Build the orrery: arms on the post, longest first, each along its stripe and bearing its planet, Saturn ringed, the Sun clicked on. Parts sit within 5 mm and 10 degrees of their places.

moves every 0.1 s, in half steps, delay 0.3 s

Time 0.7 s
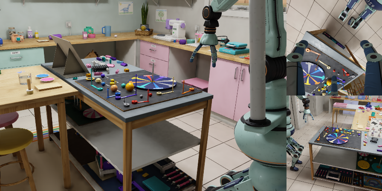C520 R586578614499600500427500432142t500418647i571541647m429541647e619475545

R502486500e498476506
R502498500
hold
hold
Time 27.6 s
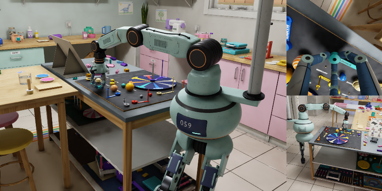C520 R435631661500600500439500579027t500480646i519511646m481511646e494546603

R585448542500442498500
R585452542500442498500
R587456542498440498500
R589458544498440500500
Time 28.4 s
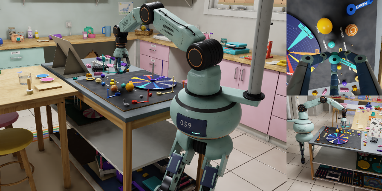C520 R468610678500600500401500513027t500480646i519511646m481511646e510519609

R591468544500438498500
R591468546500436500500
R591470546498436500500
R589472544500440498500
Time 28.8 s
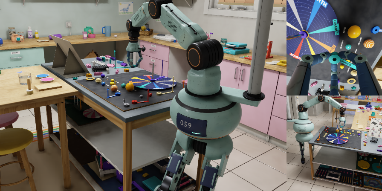C520 R487602687500600500405500468027t500480646i519511646m481511646e520512612

R581480540500444498500
R567484534500454500500
R551492525500470500500
R534498517500484500500
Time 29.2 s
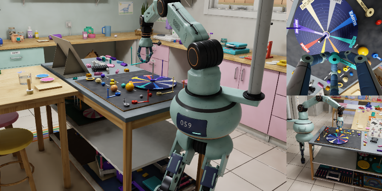C520 R509596698500600500433500426027t500480646i519511646m481511646e533510618

R518504508
R506506502
R502502502
hold
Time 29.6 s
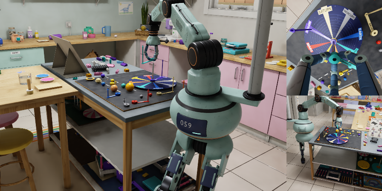C520 R517595702500600500445500416027t500480646i519511646m481511646e537511620

hold
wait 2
R502506502500496500500
R504514506500494500500
R504526506500496500500
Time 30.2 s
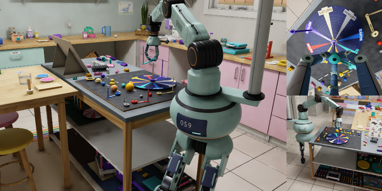C520 R517596702500600500445500417027t500480646i519511646m481511646e538512621

R502534502
R500538500t500509496i486494494m514493493
R500542500
R500552500
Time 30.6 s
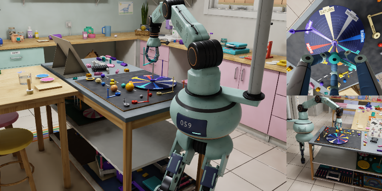C520 R518599703500600500447500415027t500480646i519511646m481511646e538514622

R500562500
R500564500
R500564500
R500552500504500498500
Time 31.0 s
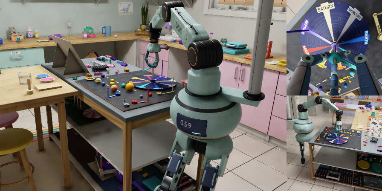C520 R518608703500600500447500415027t500481646i519512646m481511646e537517623

R500540498508500496500
R498522500
R500512500t500507497i486492493m515494493
hold
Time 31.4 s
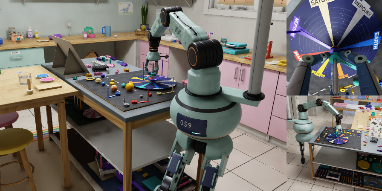C520 R518623703501600502447502415027t500481645i519512646m481511646e536523625

R500502500
hold
hold
hold
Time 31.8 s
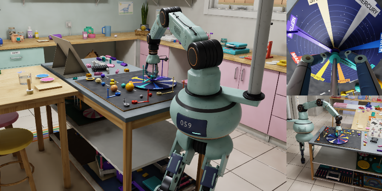C520 R518625703502600504447504415027t500480645i519512646m481511646e535524625

Rt500504499i492497497m508497497
Rt500501500i499500500m501500500
Rt500498500i502501500m498501500
Rt500496500i503502500m496502500
Rt500493500i505503500m495503500
Rt500493500i504502500
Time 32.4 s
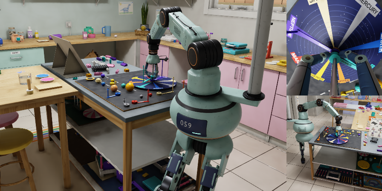C520 R518625703502600504447504415029t500479646i520512647m480512647e535524625

hold
Rt500498500
hold
hold
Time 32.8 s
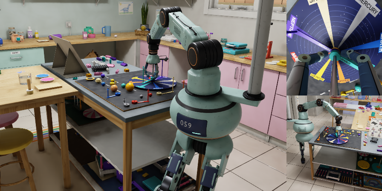C520 R518625703502600504447504415040t500472646i525514647m476514647e535524625

R500484500
R500466500
R500444500
R500428500
R500416500
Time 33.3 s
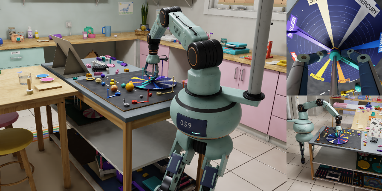C520 R518624703502600504447504415042t500471646i525515647m475515647e535523625

R500412496500502498500
R505432474498518500500
R507462446498538502500
R510498424500552502500
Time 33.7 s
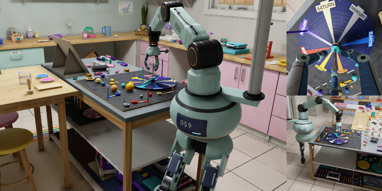C520 R518609703502600504447504415042t500471646i525515647m475515647e536515622

R512524412500560502500
R512536410498564502500
R514540410498564502500
R514544410498564502500
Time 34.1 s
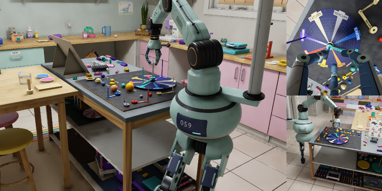C520 R519600693502600503428504431042t500471646i525515647m475515647e537502614

R512544412498562502500
R512546414498560502500
R512548416498560502500
R512546422498554500500
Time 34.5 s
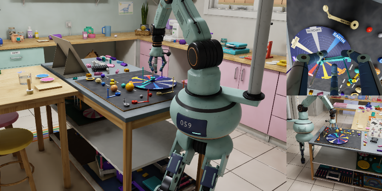C520 R522609673501600502404501472042t500471646i525515647m475515647e537493605

R510544432498548500500
R507538450498532500500
R505530466498518500500
R502520482
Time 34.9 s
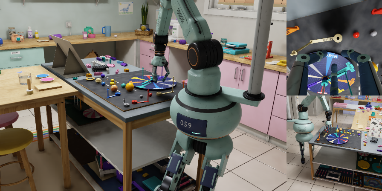C520 R525620655500600501401500516042t500471646i525515647m475515647e535489601

R500514492
hold
R500502500
hold
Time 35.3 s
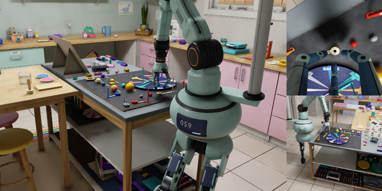C520 R526626647500600500405500532042t500471646i525515647m475515647e533490601

hold
hold
R500510500500502500500
R498520498500504500500
R498526498
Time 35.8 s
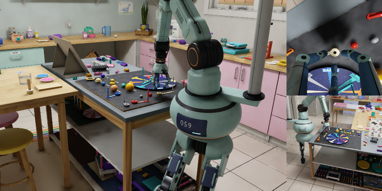C520 R526627647500600500405500532042t500471646i525515647m475515647e533491602

R498528500502502502500
R500526500
R500522500
R500516500
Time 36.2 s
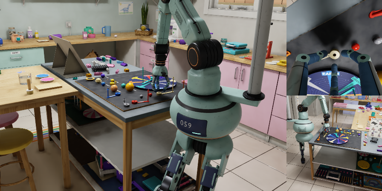C520 R526631646500600500406500534042t500471646i525515647m475515647e532493604

R500508500
R500504500
hold
hold
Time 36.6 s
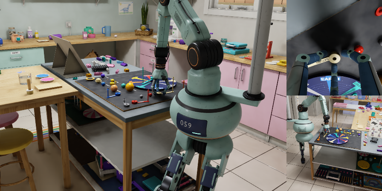C520 R526636646500600500406499534042t500471646i525515647m475515647e532496606

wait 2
Rt500504501i496497500m504497500
R498500498
Rt500504500i495498500m504497500
Rt500506500i495498500m505497500
Rt500506500i495498500m505497500
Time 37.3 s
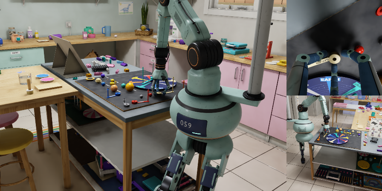C520 R526636646499600500406499534041t500472646i525514647m476514647e531496606

Rt500505500i496497500m505497500
Rt500502499i497498499m504498499
Rt500506497i492495496m509495496
Rt500510495i487492493m514492493
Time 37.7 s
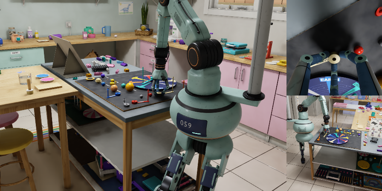C520 R525636646499600500406499534029t500478647i520512647m480511647e531496606

Rt500512495i486492493m515492492
R500494500t500511495
R500484500
R500470504
R500454510500502500500
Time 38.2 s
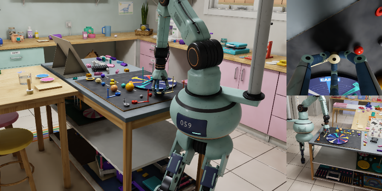C520 R525636646499600500406499534027t500479647i518511647m482511647e531496606

R497440522500504500500
R495430540500508498500
R493426558500512498500
R492430568500514500500
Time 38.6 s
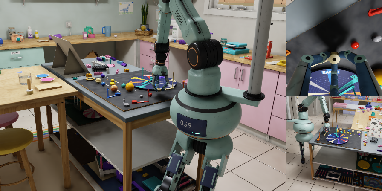C520 R525628648499600500406499535026t500479646i518511647m482511647e533492603

R490440574500514500500
R490444580500514500500
R488450582500514500500
R488454586500516500500
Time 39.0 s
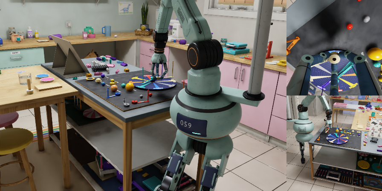C520 R524613660500600500410500543026t500479646i518511647m482511647e536488600

R488458588500516500500
R488462588500516500500
R488468586502516500500
R490474580502516500500
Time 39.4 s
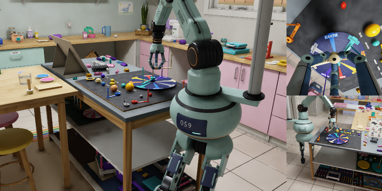C520 R521602678500600500415500553026t500479646i518511647m482511647e538493606

R490484566502512500500m513491493
R493492554502508500500
R495500536502506500500
R498504518
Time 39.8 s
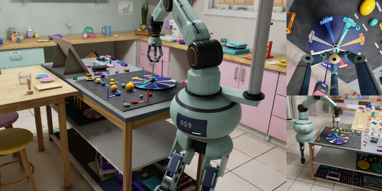C520 R519595697500600499423500563026t500479646i518511647m482511647e538506617

R498504506
R500502502
hold
R500500500
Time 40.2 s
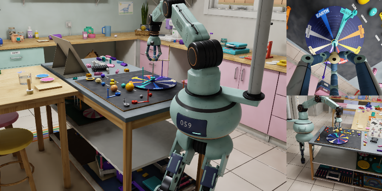C520 R518596702500600500424500565026t500479646i518511647m481510647e538512621

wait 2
R500506500
R500514500
R498524500
R498534498
R500538498
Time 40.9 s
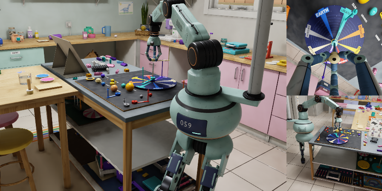C520 R518596703500600500424500565026t500479646i518511647m481510647e538512621

R500540500
R500550500
R500560500
R500564500
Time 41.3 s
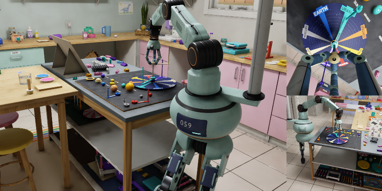C520 R518603702500600500424500565026t500479646i518511647m481510647e538514622

R500560500
R500552498
R500538498
R500524500
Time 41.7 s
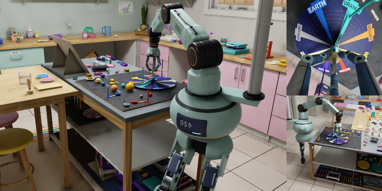C520 R518615703500600500424500565026t500479646i518511647m481510647e537520624

R500512500
hold
R500502500t500510496i487492493m514493493
hold
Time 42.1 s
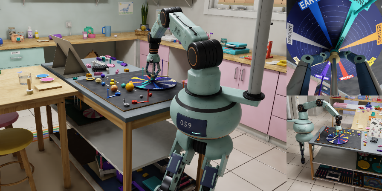C520 R518624703500600500424500565026t500479646i518511647m481510647e536524626

hold
hold
Rt500505498i493496497m507496497
Rt500499500i499500500m500499500
